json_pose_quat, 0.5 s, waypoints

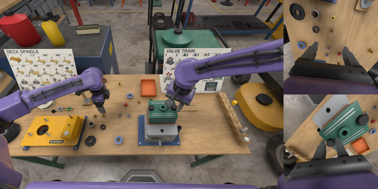R 415 -141 239, 0 0 -100, 46 89 0, 34. L 487 212 132, 0 0 -100, 100 2 0, 80. Base. Camera 124 1 715, 60 1 -80, 1 -100 0
{"right": {"position": [0.415, -0.141, 0.239], "rotation": [0.001, -0.238, -0.971, -0.001], "gripper": 0.034}, "left": {"position": [0.487, 0.212, 0.132], "rotation": [0.001, -0.700, -0.714, 0.001], "gripper": 0.080}, "base": [0.000, 0.000, 0.000]}

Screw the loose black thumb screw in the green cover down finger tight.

{"right": {"rotation": [0.002, 0.316, -0.949, 0.000]}, "left": {"position": [0.486, 0.212, 0.131], "rotation": [0.001, -0.700, -0.714, 0.000]}}
